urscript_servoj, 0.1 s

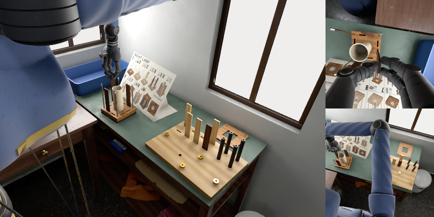R joints 91 -2 -113 85 -63 3 94, 703 235 991, 0 7 -100, 11 99 7, 0, tips 0 -13 176, 15 10 178, -15 10 178. Torso joints 915. Camera -178 -670 1611, 70 44 -56, 56 -83 5
servoj([1.5841, -0.0353, -1.9695, 1.4855, -1.1027, 0.0482, 1.6395])
rq_move(255)
set_thumb([0.000, -0.013, 0.176])
set_index([0.015, 0.010, 0.178])
set_middle([-0.015, 0.010, 0.178])
set_torso([0.915])

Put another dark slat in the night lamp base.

servoj([1.5653, -0.0358, -1.9748, 1.4786, -1.0964, 0.0245, 1.6545])
rq_move(254)
set_thumb([0.000, 0.006, 0.167])
set_index([0.015, -0.003, 0.172])
set_middle([-0.015, -0.003, 0.172])
